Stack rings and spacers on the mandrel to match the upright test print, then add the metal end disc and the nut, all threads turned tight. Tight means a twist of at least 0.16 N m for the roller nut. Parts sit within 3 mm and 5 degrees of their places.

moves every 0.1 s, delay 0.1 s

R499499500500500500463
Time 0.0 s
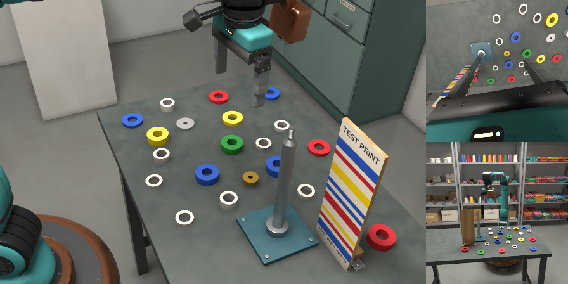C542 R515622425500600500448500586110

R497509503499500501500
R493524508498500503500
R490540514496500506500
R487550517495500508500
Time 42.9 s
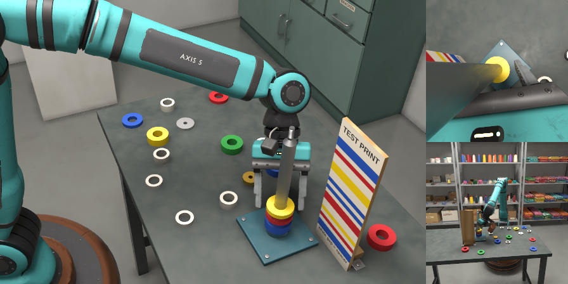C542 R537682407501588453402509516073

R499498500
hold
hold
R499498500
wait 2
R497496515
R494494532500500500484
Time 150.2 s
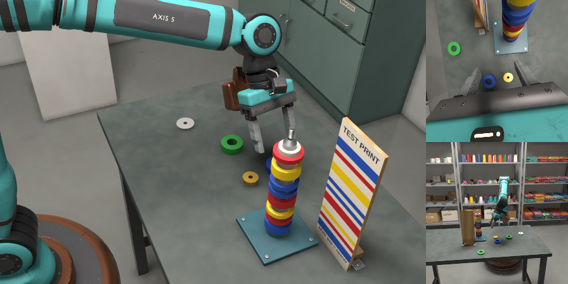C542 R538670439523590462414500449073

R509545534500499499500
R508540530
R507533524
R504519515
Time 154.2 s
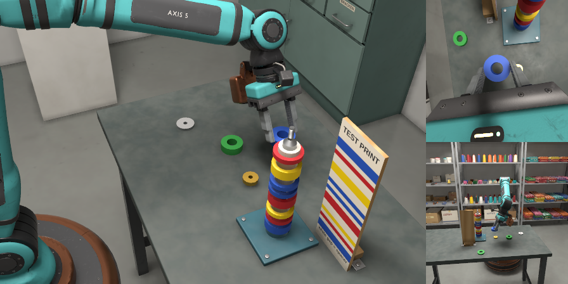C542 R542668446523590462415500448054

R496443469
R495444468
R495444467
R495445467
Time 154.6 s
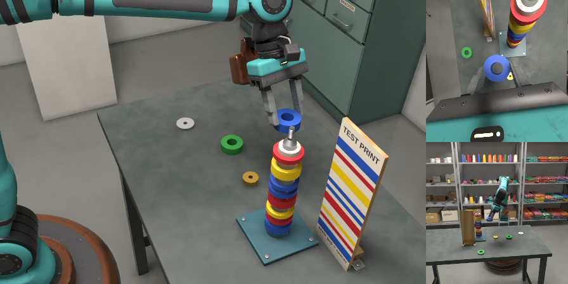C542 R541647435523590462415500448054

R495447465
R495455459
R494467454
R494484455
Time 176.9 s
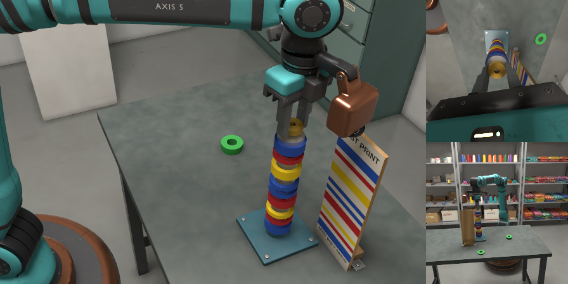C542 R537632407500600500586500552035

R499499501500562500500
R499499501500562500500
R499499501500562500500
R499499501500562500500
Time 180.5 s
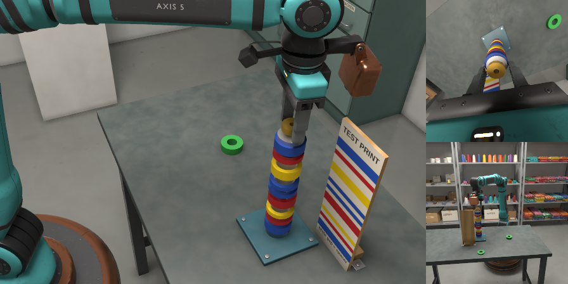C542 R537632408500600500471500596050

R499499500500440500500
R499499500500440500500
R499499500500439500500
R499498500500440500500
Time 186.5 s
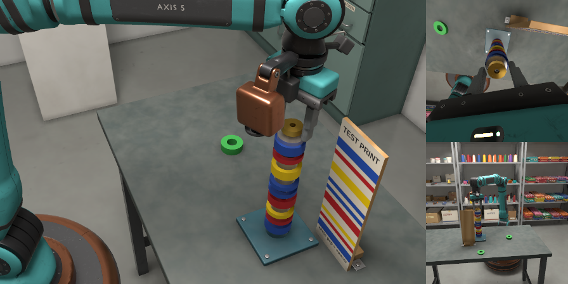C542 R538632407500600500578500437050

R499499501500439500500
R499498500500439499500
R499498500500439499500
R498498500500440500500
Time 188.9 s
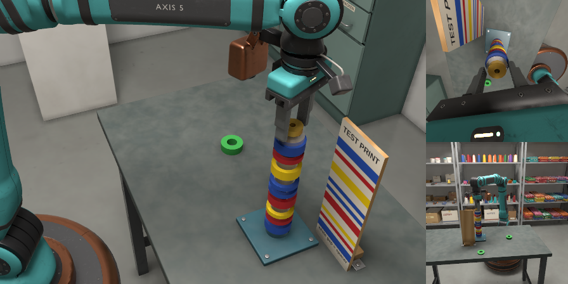C542 R538632408500600500436500423050

hold
R499499500500500500460
R499499501500500500460
R498499501500500500463
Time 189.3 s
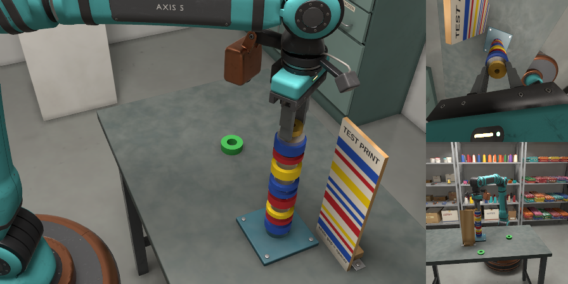C542 R538632407500600500442500418035

hold
R499499501500504500500
R499499501500522500500
R499499501500543500500
R499499501500557500500
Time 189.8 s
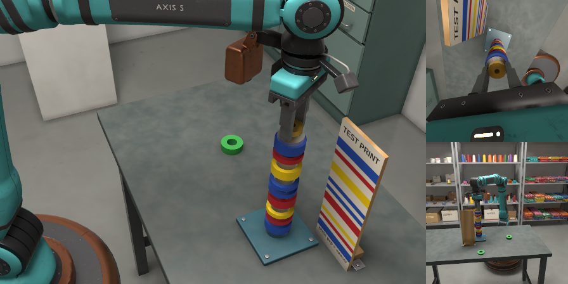C542 R538632407500600500436500423035

R499499501500561500500
R499499501500561500500
R499499501500561500500
R499499501500561500500
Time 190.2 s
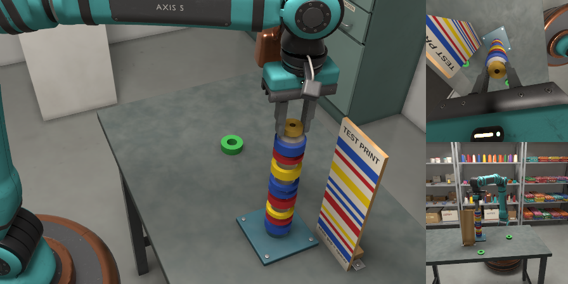C542 R537632407500600500401500487035

R499499501500562500500
R499499501500562500500
R499499501500562500500
R499499501500561500500
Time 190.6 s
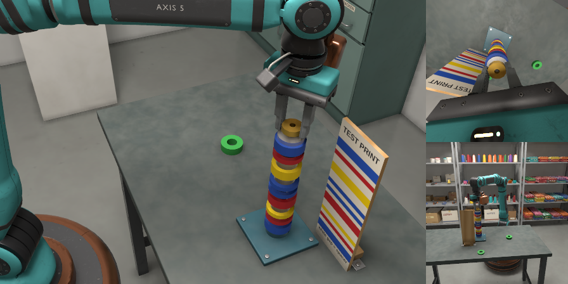C542 R537633407500600500421500561035

R499499501500561500500
R499499501500562500500
R499499501500562500500
R499499501500562500500
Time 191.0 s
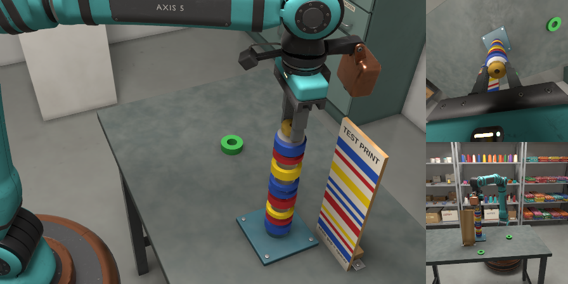C542 R537633407500600500488500599035

R499499501500561500500
R499499501500561500500
R499499501500562500500
R499499501500562500500
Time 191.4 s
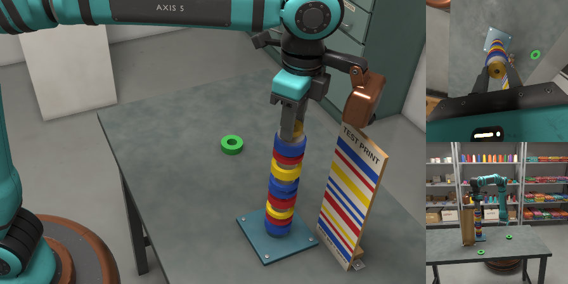C542 R537633407500600500561500579035

R499499501500562500500
R499499501500561500500
R499499501500562500500
R499499501500562500500
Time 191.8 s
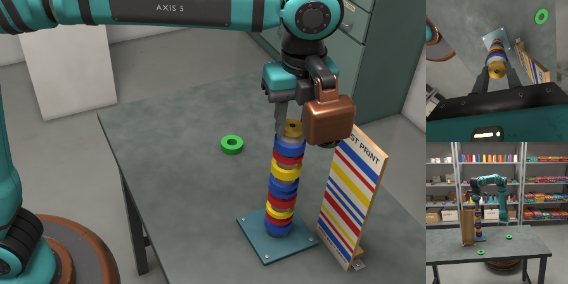C542 R537633407500600500599500512035

R499499501500562500500
R499499501500561500500
R499499501500561500500
R499499501500561500500
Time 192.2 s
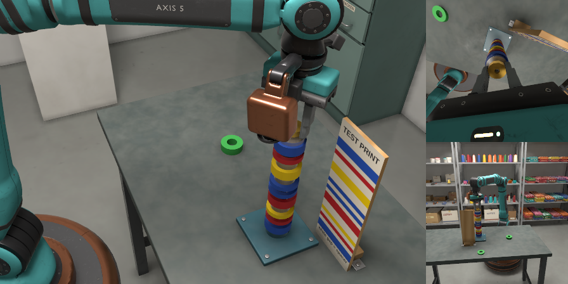C542 R538633407500600500578500438035

R499499501500558500500
R499499501500540500500
R499499501500520500500
hold
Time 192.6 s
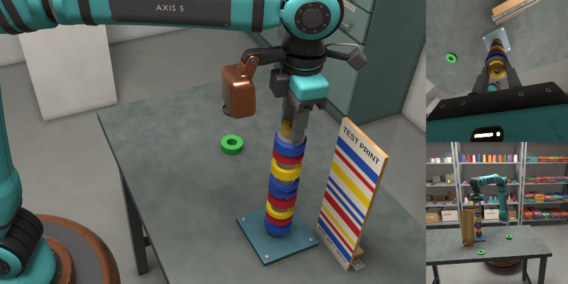C542 R538633407500600500520500402035

hold
hold
R499499501500500500515
hold
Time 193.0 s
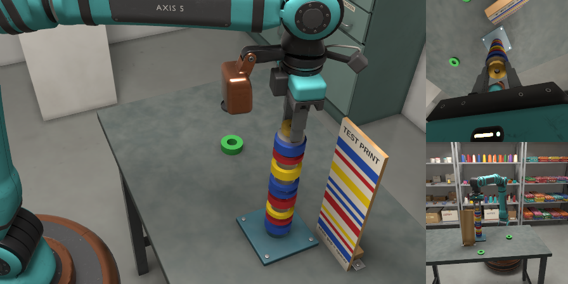C542 R538633407500600500515500401035

hold
R498498500
R498498500500488500500
R498498500500468500500
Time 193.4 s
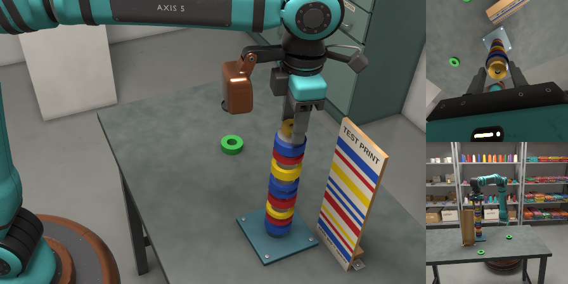C542 R538633408500600500515500401050

R498499500500450500500
R499499500500441500500
R499499500500439500500
R499498501500440500500
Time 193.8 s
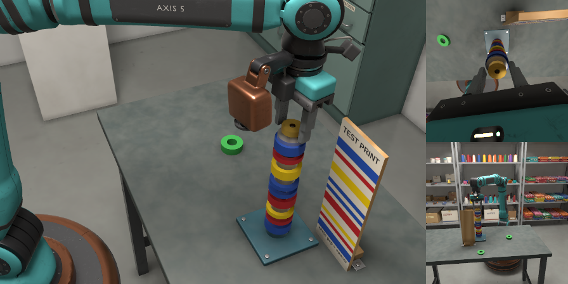C542 R538633407500600500564500423050

R498498501500440499500
R498498501500440499500
R498499500500439499500
R499499500500440500500
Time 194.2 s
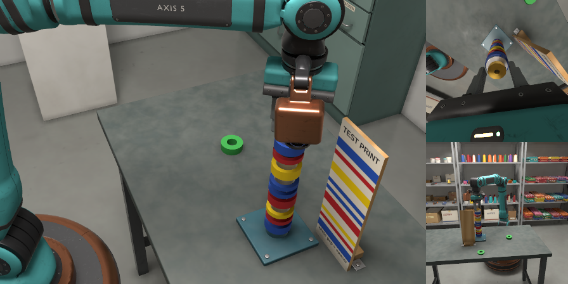C542 R538633408500600500600500490050

R499499500500440500500
R499498500500440500500
R498498500500439499500
R498499500500439499500
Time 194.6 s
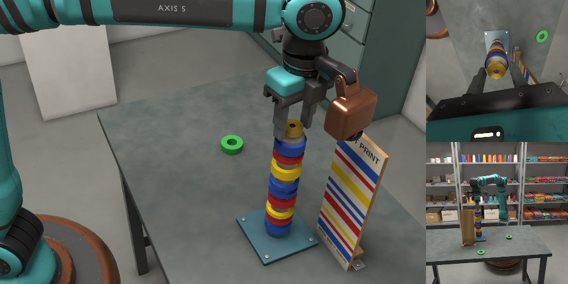C542 R538633407499600500578500563050

R498499501500440499500
R499499501500440500500
R499498501500440500500
R499498500500440500500
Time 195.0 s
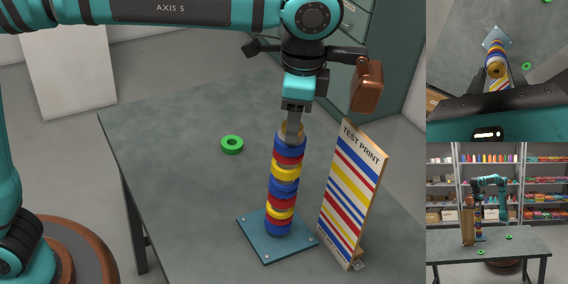C542 R538633408500600500510500599050

R498498500500440500500
R498498500500440500500
R498499500500440500500
R499499500501440500500
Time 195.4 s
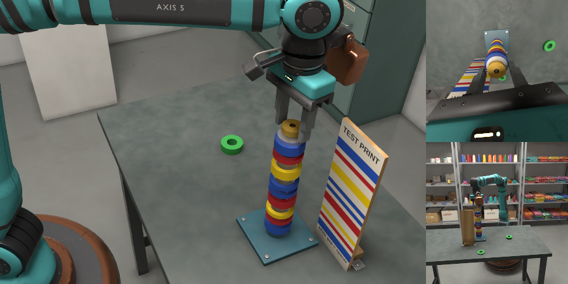C542 R538633408500600499437501578050

R499499500501439500500
R499498500500439500500
R498498500500451500500
R498498501500472500500
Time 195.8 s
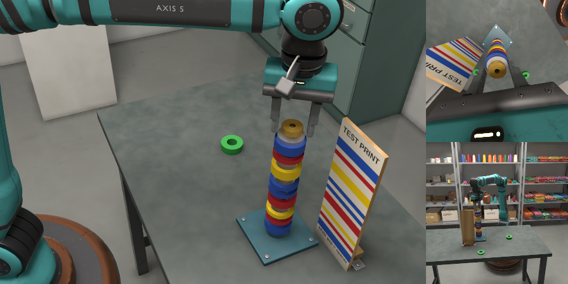C542 R538633407501600500401500511050

hold
hold
R499499500500501500460
R499499500500501500460
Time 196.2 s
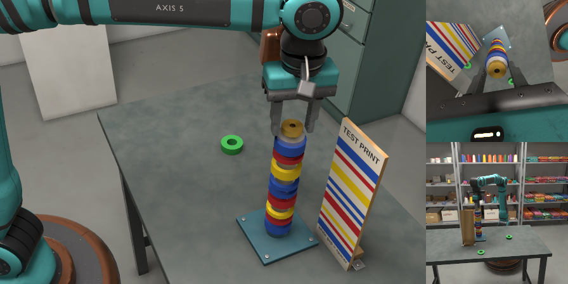C542 R538633408500600500401500486050

R499499500500500500460
R499499500500500500490
R499499500500512500490
R499499500500533500490
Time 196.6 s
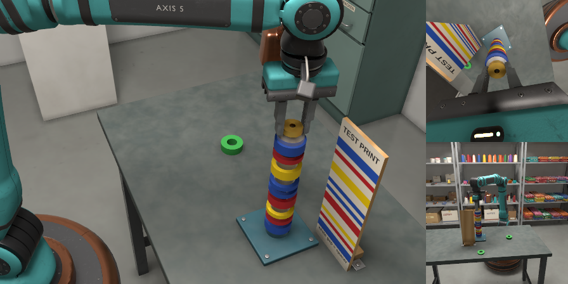C542 R537633408500600500401500486035

R499499500500550500500
R499499500500558500500
R499499501500560500500
R499499501500561500500
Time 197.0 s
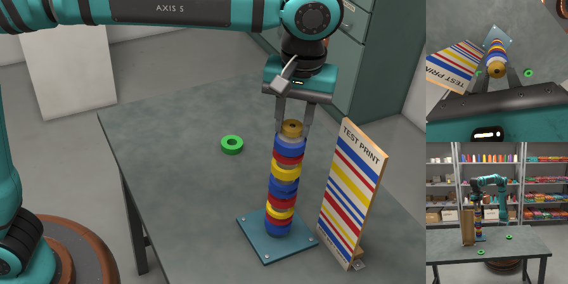C542 R538633408500600500408500539035

R499499501500561500500
R498499501500560500500
R498499501500560500500
R498499501500560500500
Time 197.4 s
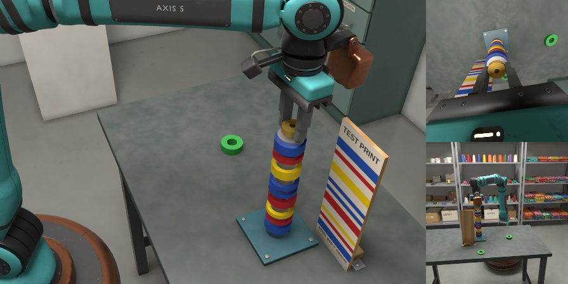C542 R538633407500600500462500593035

R498499501500561500500
R498499501500561500500
R498499501500560500500
R498499501500560500500
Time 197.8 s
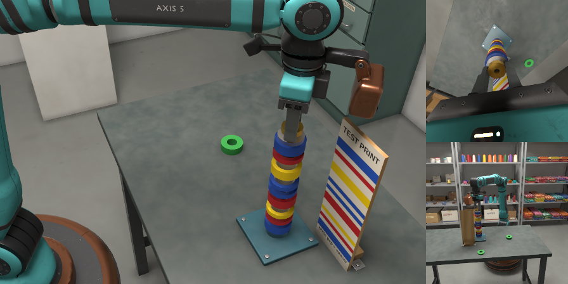C542 R538633407500600500539500592035

R499499501500560500500
R499499501500561500500
R499499501500560500500
R499499501500560500500
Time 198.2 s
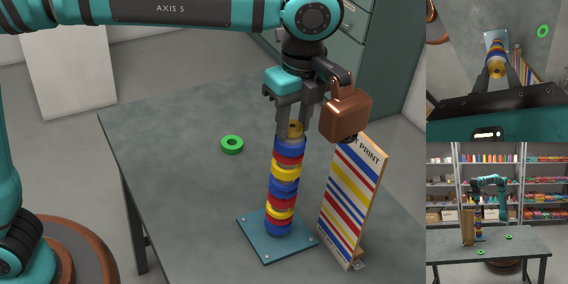C542 R538633407500600500592500538035

R499499501500560500500
R499499502500561500500
R499499502500561500500
R499499502500560500500
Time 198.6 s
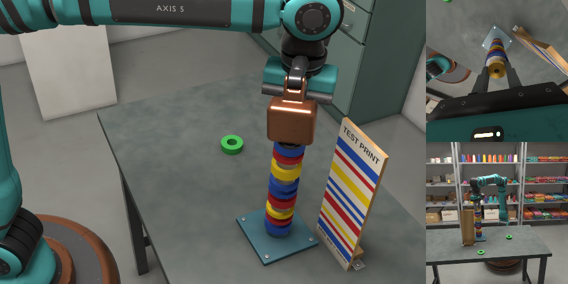C542 R537633407500600500593500462035

R499499501500560500500
R499499501500560500500
R499499501500549500500
R499499501500528500500
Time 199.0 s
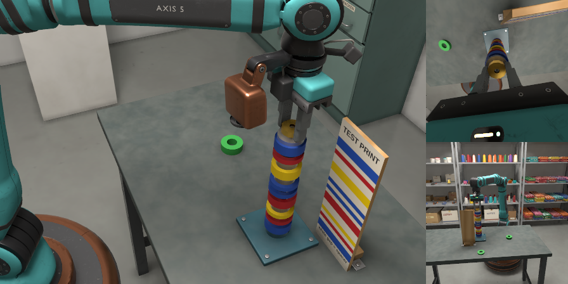C542 R537633407500600500539500408035

hold
hold
hold
R500499501500500500515
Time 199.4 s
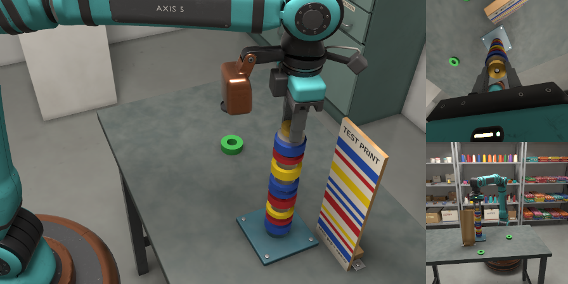C542 R537633407500600500515500401035

hold
hold
R498498500
R498498500500496499500
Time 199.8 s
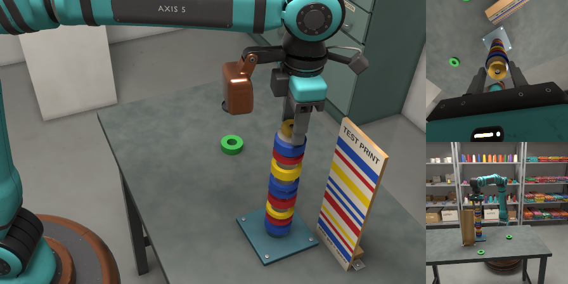C542 R538633408500600500515500401050

R498498500500478499500
R498498500500457500500
R498498501500444500500
R499499501500440500500
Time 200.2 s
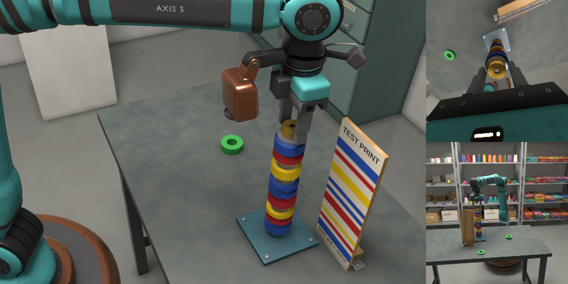C542 R538633407500600500539500408050

R499499501500440500500
R499499500500439500500
R499498500500439499500
R498498500500439499500
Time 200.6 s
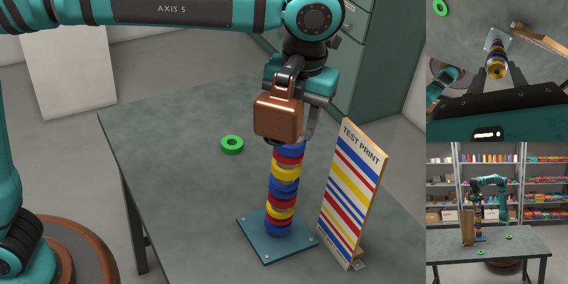C542 R538633408499600500593501462050

R498498500500440499500
R498499501500440500500
R499499501500440500500
R499499501500439500500
